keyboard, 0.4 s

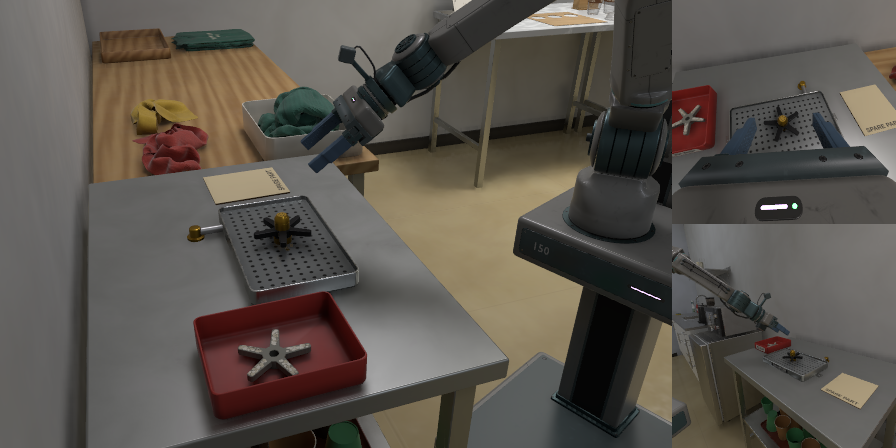R -37 376 939, -76 64 -11, -18 -5 98, 81. Camera 561, 0 48 88, 100 0 0

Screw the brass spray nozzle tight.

esc
